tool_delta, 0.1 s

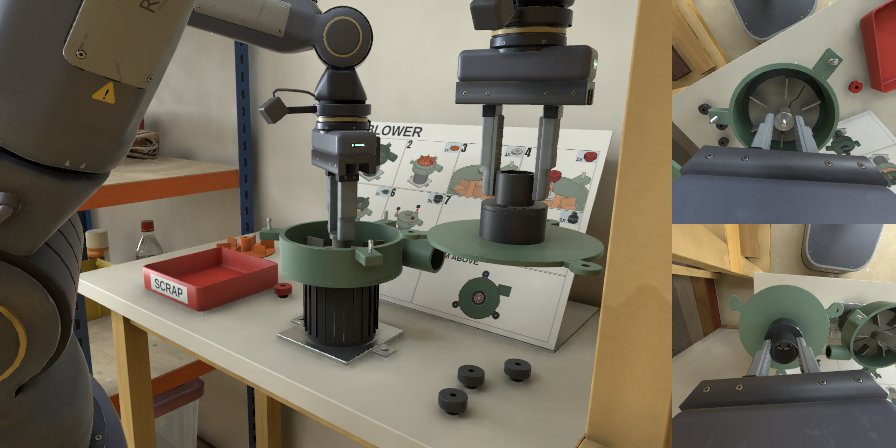R 168 77 499, 0 100 0, -85 0 53, 35. L 7 156 659, 0 100 0, -31 0 95, 29. Base. Camera 304, 0 23 97, 100 0 0

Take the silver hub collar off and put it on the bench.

R500500499500500500490 L500500500500499500497
